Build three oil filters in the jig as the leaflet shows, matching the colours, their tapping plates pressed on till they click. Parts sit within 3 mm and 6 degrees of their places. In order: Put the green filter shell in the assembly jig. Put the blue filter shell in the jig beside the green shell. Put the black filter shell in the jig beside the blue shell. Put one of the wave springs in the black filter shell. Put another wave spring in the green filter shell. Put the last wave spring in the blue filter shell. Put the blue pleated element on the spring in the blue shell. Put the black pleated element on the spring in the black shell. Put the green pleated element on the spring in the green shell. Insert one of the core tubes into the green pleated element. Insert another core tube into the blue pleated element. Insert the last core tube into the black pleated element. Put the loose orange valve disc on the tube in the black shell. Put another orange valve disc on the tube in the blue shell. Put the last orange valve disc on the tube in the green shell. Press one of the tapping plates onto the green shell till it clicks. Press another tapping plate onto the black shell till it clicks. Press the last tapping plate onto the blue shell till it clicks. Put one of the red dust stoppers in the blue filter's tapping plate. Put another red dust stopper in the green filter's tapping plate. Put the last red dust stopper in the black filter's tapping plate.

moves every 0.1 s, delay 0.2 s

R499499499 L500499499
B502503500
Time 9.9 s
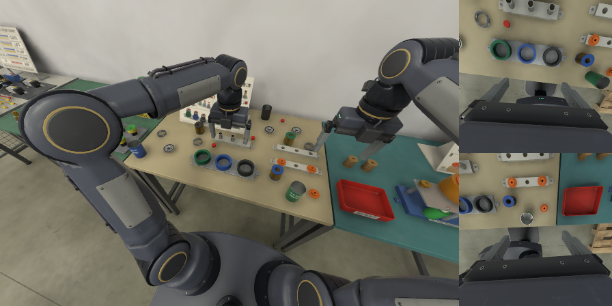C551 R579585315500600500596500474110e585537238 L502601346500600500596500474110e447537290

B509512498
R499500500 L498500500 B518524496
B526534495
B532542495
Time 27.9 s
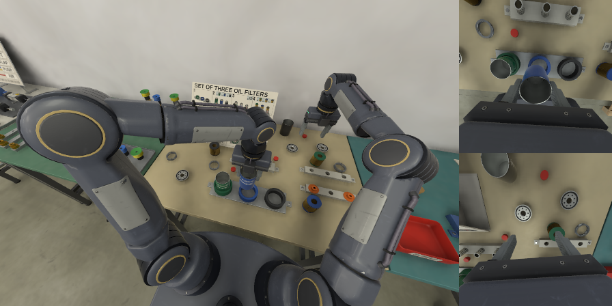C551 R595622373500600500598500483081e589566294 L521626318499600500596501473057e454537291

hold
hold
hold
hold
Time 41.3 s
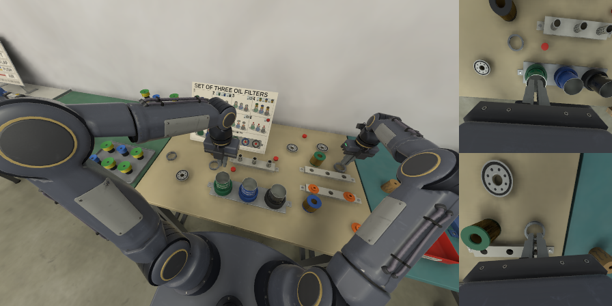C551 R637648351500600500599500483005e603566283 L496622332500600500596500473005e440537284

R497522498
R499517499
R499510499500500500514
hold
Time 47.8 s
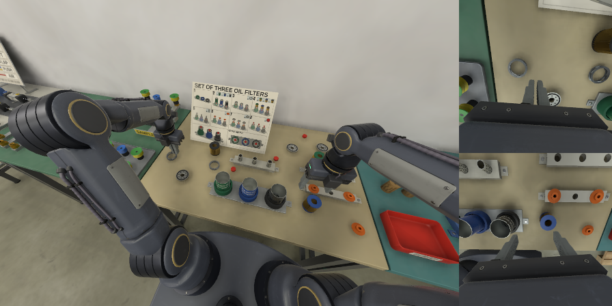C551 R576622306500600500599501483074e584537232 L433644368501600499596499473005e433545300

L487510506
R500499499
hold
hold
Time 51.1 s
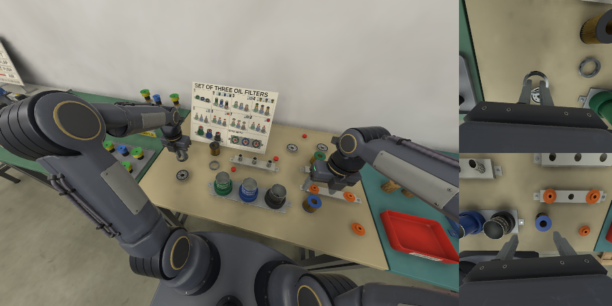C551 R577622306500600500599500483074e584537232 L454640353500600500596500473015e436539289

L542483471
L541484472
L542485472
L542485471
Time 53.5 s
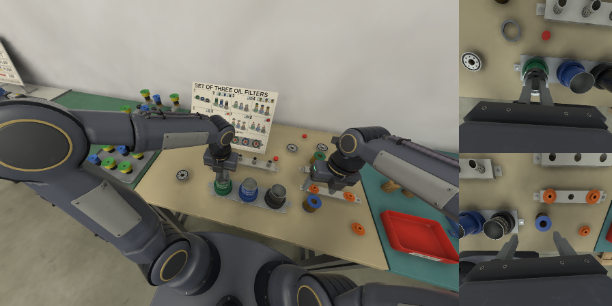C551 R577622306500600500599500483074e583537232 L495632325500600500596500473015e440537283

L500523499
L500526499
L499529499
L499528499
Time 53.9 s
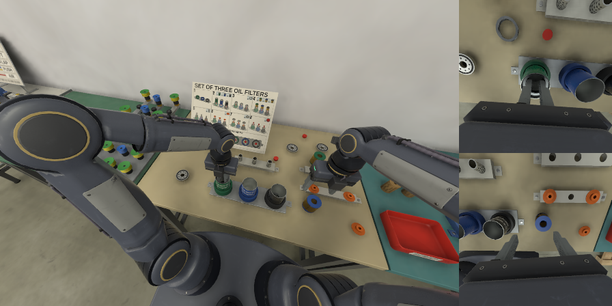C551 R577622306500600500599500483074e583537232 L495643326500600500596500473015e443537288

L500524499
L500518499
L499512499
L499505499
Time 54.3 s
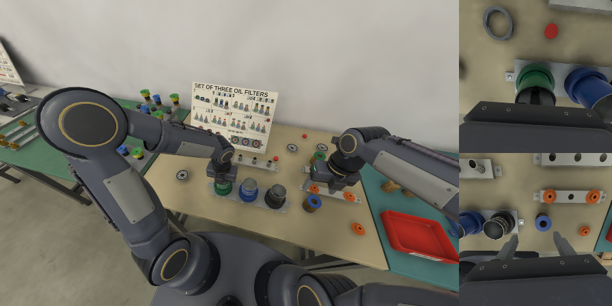C551 R577622306500600500599500483074e583537232 L495652325500600500596500473015e448539294

hold
hold
L500499499500500500494
hold
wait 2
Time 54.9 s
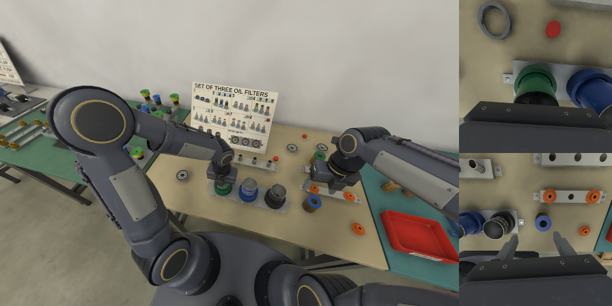C551 R577622306500600500599500483074e583537232 L495653325500600500596500473015e449539295

hold
hold
L499497499
L499488499
L500476500
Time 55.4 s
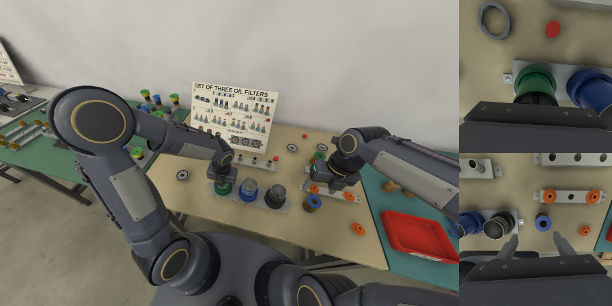C551 R577622306500600500599500483074e583537232 L495653325500600500596500473009e448539295

L500462500
L500453499
L499448500
L498449503
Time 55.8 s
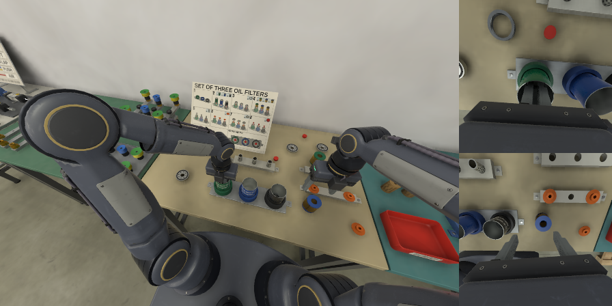C551 R577622306500600500599500483074e583537232 L495638326500600500596500473009e442537286

L495454512
L491469521500500500503
L487495530500500500503
L486522533500500500503
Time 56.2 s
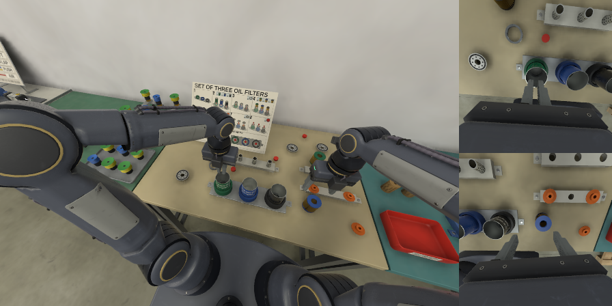C551 R577622306500600500599500483074e583537232 L494621329500600500596500473009e438536281

L486535535500500501503
L486537534500500501496
L487539532
L487538530
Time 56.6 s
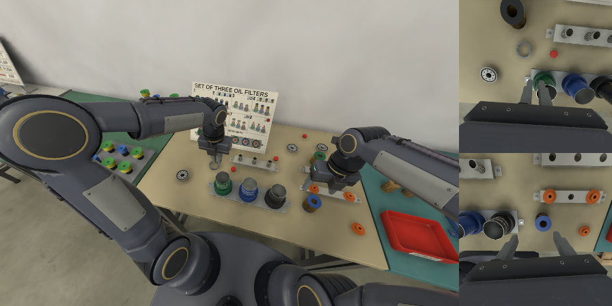C551 R577622306500600500599500483074e583537232 L488632345500600499596500473012e443539291

L490533523
L494526514
L497514506
hold
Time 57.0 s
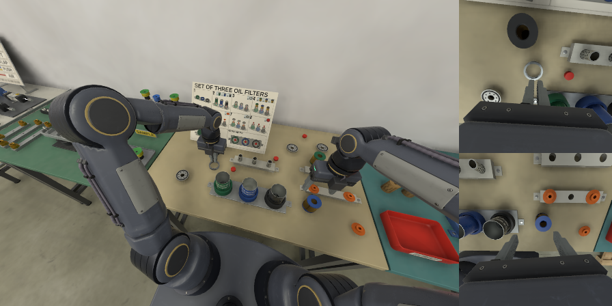C551 R577622305500600500599500483074e583537232 L484646355500600499596500473006e447543302

hold
hold
L501512499
L501523498
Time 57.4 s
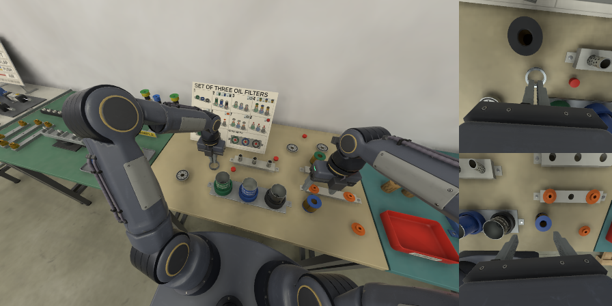C551 R577622305500600500599500483074e583537232 L483647356500600500596500473006e447543303

L500522498
L499514499501500499513
L499507499
L500502499500500500500
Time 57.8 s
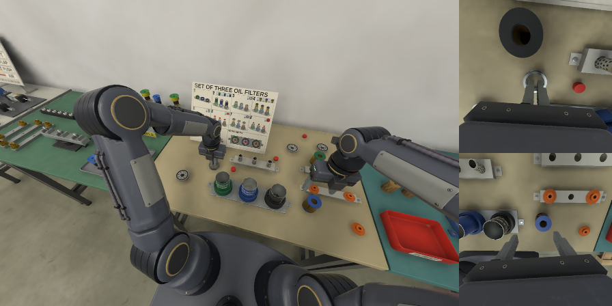C551 R577622305500600500599500483074e583537232 L484655355500600500596500473006e449546307

hold
hold
hold
L500498499
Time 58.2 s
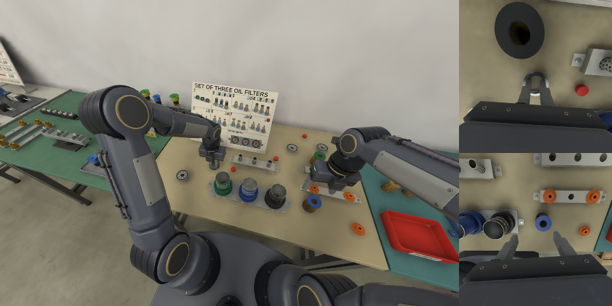C551 R577622305500600500599500483074e583537232 L484656355500600500596500473017e449546308

L503489498
L509479495
L521472490
L532471485
L539473481
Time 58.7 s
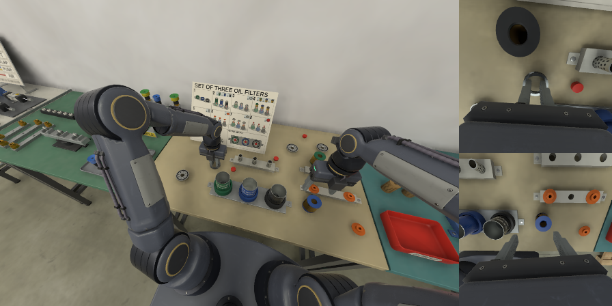C551 R577622305500600500599500483074e584537232 L488649353500600500596500473017e449543304

L542476478
L540477474
L537478470
L532478464
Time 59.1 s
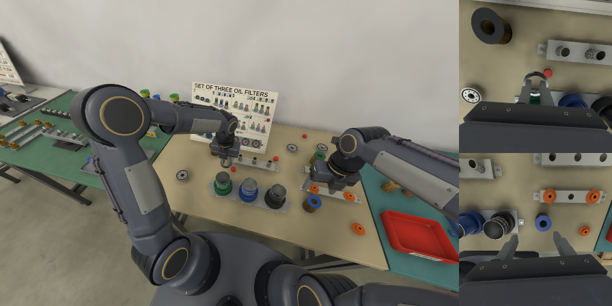C551 R576622305500600500599500483074e583537232 L505639345500600500596500473017e454541300

L527478460
L523480457
L521485458
L516497466
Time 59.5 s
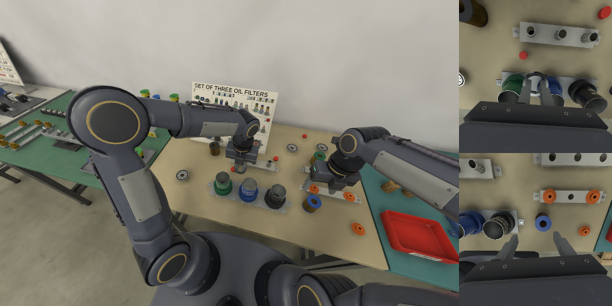C551 R576622306500600500599500483074e583537232 L516631331500600500596500473017e455538293

L510507477
L504508489
hold
hold
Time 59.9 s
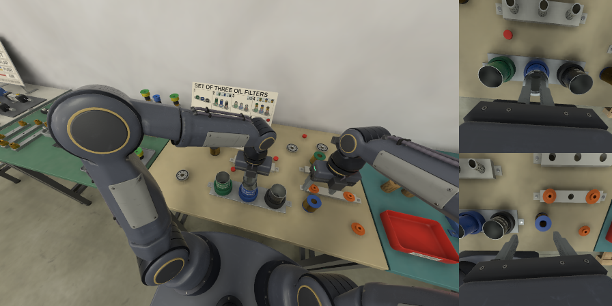C551 R576622306500600500599500483074e583537232 L522630318500600500596500473017e457537291

L499499499
L499500499
L499504499
L498509499e500502506
L498515499
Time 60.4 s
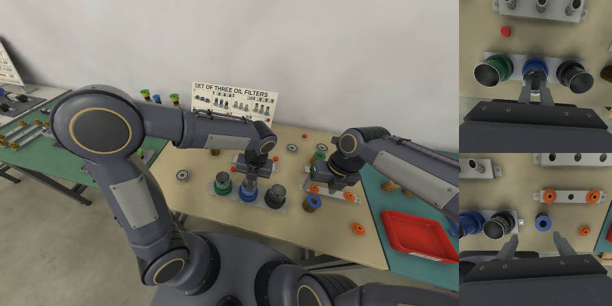C551 R577622306500600500599500483074e583537232 L522631318500600500596500473017e457537291

L499520500
L500525499
L500527499
L499529499
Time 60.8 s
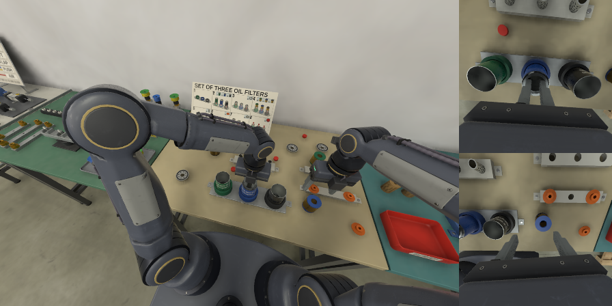C551 R576622306500600500599500483074e583537232 L521640318500600500596500473017e460538295

L499527499
L499522499
L499515499
L499508499
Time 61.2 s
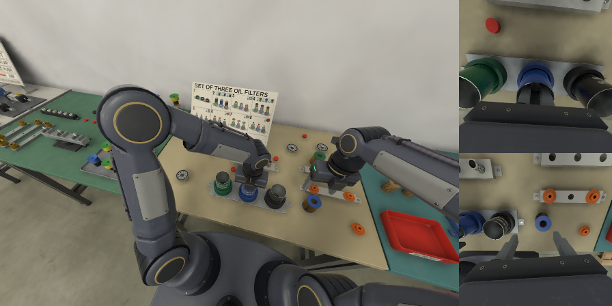C551 R576622306500600500599500483074e583537232 L521650318500600500596500473017e465541299

hold
hold
L500499500500500500492
hold
hold
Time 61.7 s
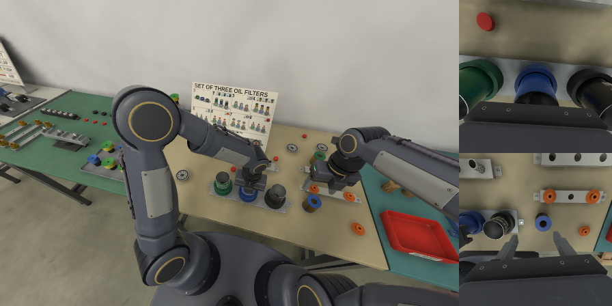C551 R576622306500600500599500483074e583537232 L521653318500600500596500473017e467541300

hold
hold
hold
L499497499
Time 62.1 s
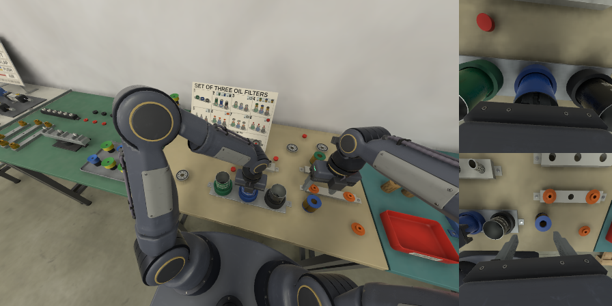C551 R576622306500600500599500483074e583537232 L521653318500600500596500473008e467541300

L499486499
L499472499
L499458499
L499448500
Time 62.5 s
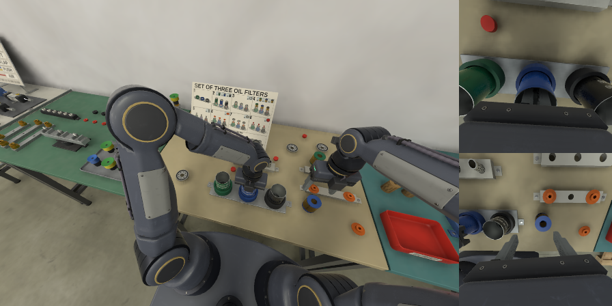C551 R576622306500600500599500483074e583537232 L521647318500600500596500473008e463540298

L498442502
L496442505500500500521
L490446512
L484452520500500500533
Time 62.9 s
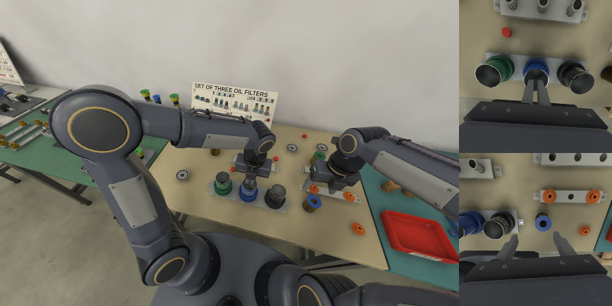C551 R576622306500600500599500483074e583537232 L520622320500600500596500473008e454537290

L477466532
L471482540500500501532
L467498546
L466508546500500500515
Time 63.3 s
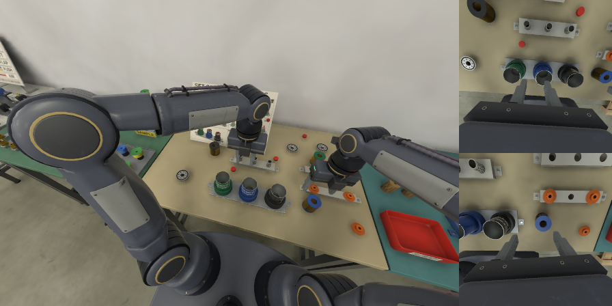C551 R577622306500600500599500483074e583537232 L510609334500600500596500473053e448536288

L467513545
R500501499 L466513546501500500509
R507513498 L467513546
R514525496 L468512544
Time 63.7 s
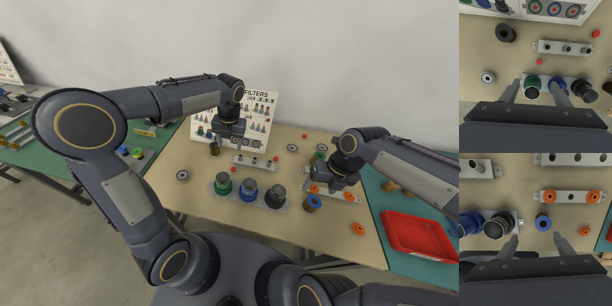C551 R577623306500600500599500483074e584537232 L497615354501600500596499473074e448539294

R515533496 L467514546
R511531497 L469513544
R505520498 L473510537
L479507527
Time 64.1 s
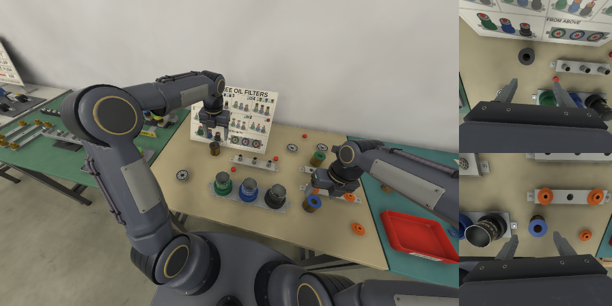C551 R582636304500600500599500483074e584537236 L484620373500600500596500473074e448543304

R500500498 L488504515
hold
R500499499
hold
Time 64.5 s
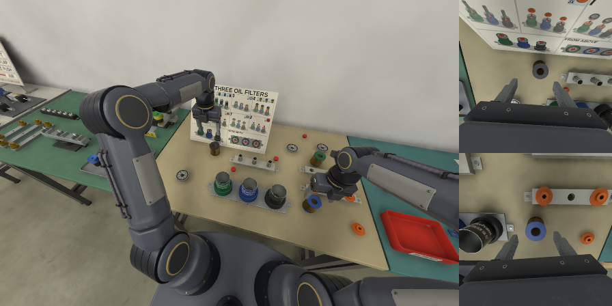C551 R583636304500600500599500483074e584537237 L480622379500600500596500473074e449546308

hold
hold
hold
L501499498
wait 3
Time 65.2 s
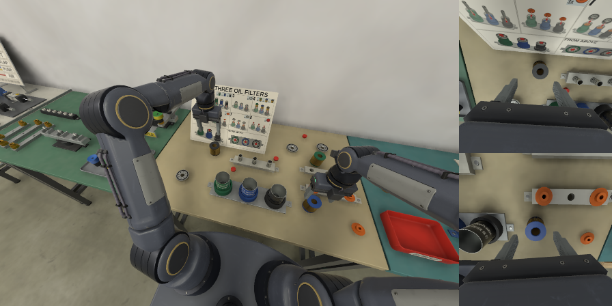C551 R582636304500600500599500483074e584537237 L480622379500600500596500473074e449546308

R500511499
R500522498
R500523498
R500514499
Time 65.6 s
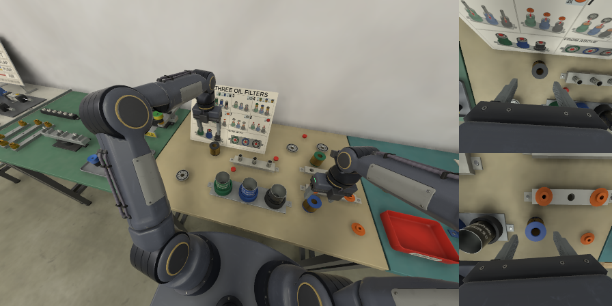C551 R583640304500600500599500483074e585537240 L480622379500600500596500473074e449546308

R500507499
hold
hold
R500499499500500500471
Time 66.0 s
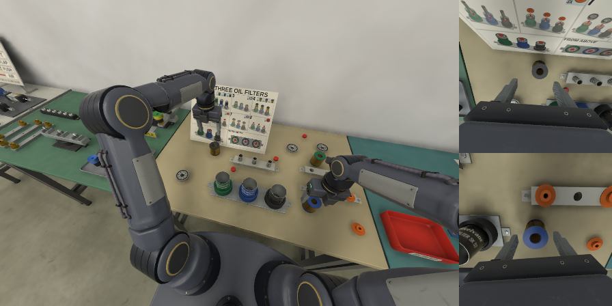C551 R583645304500600500599500483074e585537243 L480622379500600500596500473074e449546308

hold
hold
hold
hold
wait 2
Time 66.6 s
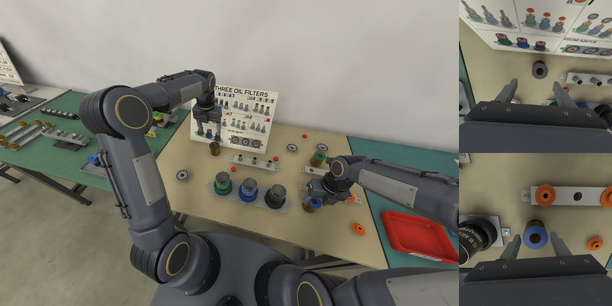C551 R583645304500600500599500483052e585537243 L480622379500600500596500473074e449546308

hold
R499498499
R499487500
R497474500
R492462501
R484455502
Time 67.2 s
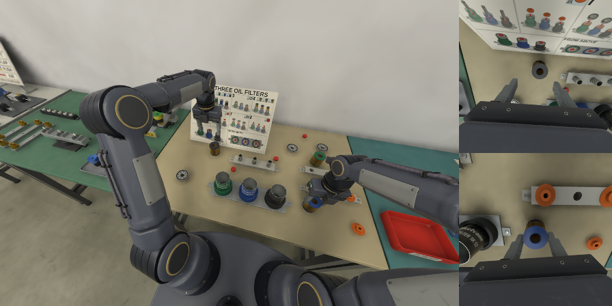C551 R582642304500600500599500483051e584537239 L480622378500600500596500473074e449546308

R473456505
R464463507
R455474510
R450482511
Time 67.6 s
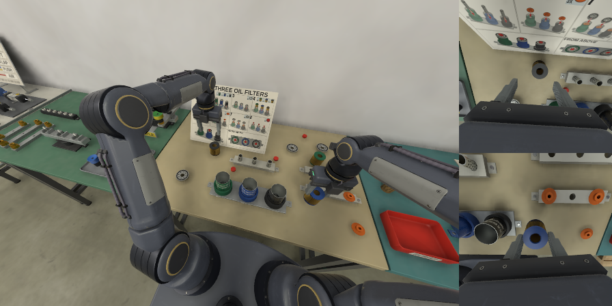C551 R574624306500600500599500483051e583537234 L480622379500600500596500473074e449546308

R448489511
R448492511
R448494510
R448494510
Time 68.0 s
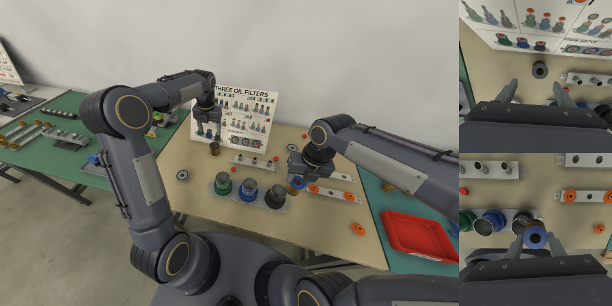C551 R553617311500600500599500483051e581536243 L480622379500600500596500473074e449546308

R448496511
R449500511
R460508508
R475513505
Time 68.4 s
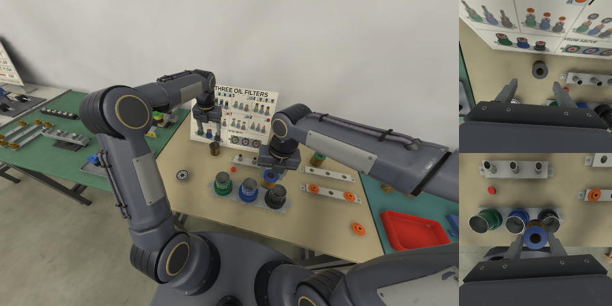C551 R529616317500600500599500483051e573536256 L480622379500600500596500473074e449546308

R488510502
hold
hold
hold
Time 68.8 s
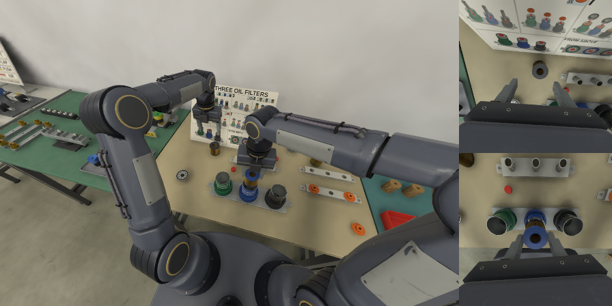C551 R522619318500600500599500483051e570537261 L480622378500600500596500473074e449546308

hold
hold
hold
R501500499
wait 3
R500503498
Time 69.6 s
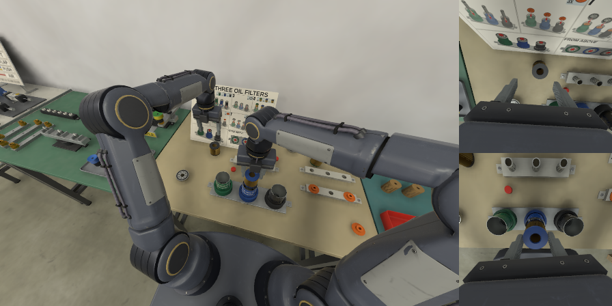C551 R522620318500600500599500483051e570537261 L480622378500600500596500473074e449546308

R499507498
R499513498
R500518499
R501523499
R500523499
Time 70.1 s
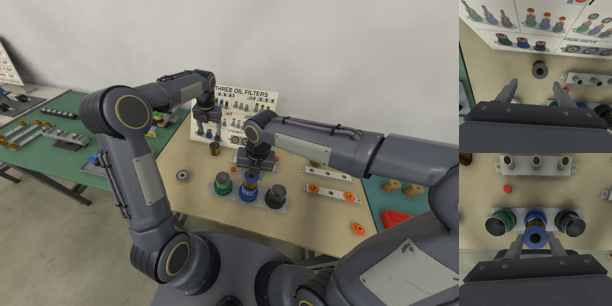C551 R522625318500600500599500483051e569538263 L480622378500600500596500473074e449546308

R500520499
R500513499
R501507499
R501502499
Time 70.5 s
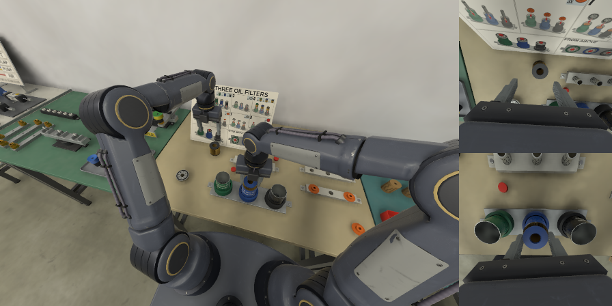C551 R522633318500600500599500483051e568539266 L480622378500600500596500473074e449546308

hold
hold
R500499499500500500511
hold
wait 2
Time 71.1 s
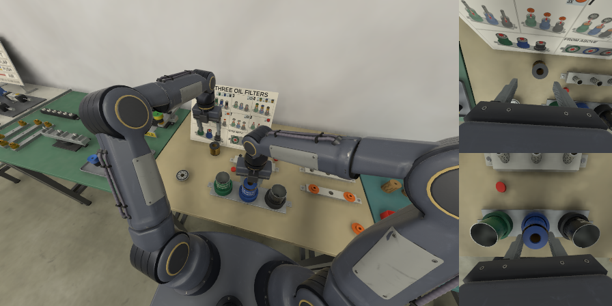C551 R522634318500600500599500483051e568539267 L480622378500600500596500473074e449546308

hold
hold
R504496500
R512489504
R525485509
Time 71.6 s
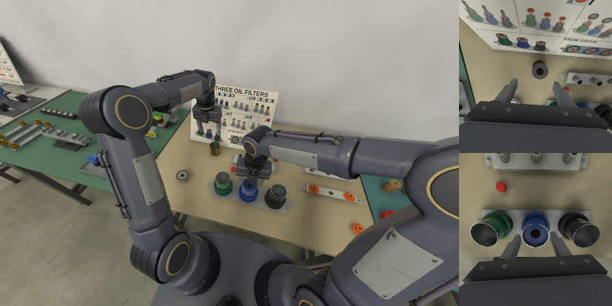C551 R522634318500600500599500483062e568539266 L480622378500600500596500473074e449546308

R539487515500500500503
R548491518500500500504
R552494520
R553495520500500500506
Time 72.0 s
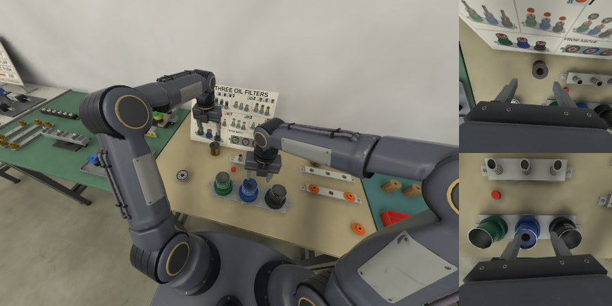C551 R537628324500600500599500483062e574539263 L480622378500600500596500473074e449546308

R552496520
R552496520
R552496520
R551495520501500499503
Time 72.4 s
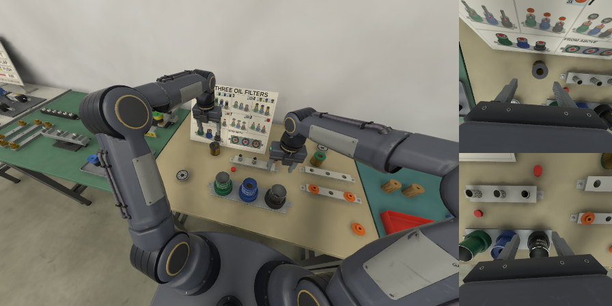C551 R559627333499600500599501483068e580540263 L480622378500600500596500473074e449546308

R552495521
R550496520
R551496520
R551496520500500500503 L502507499
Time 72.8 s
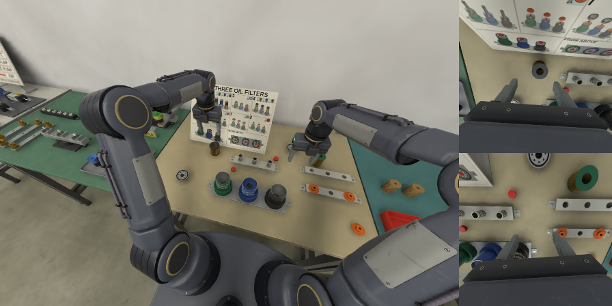C551 R581625342500600500599500483071e585544266 L480622378500600500596500473074e449546308

R550496520 L506520498
R552496520 L509530497
R552495520 L508533497
R547495518 L505526497
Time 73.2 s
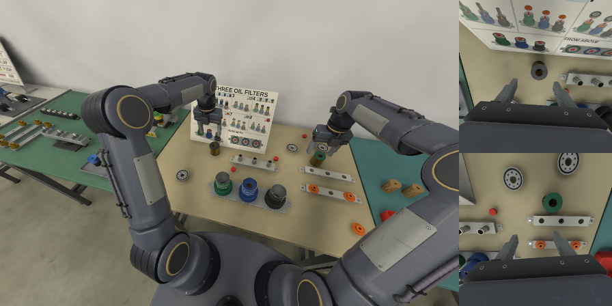C551 R602623350499600500599501483074e590550274 L482629378500600500596500473074e450547310

R537496515 L501513498
R523498509
R510499503
L500499499
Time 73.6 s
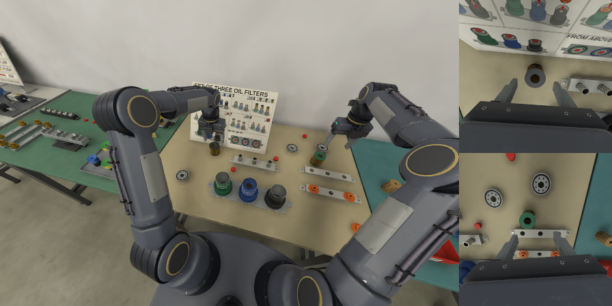C551 R618622356499600500599501483074e594558282 L483636377500600500596500473074e450548311

hold
hold
hold
hold
R498498499
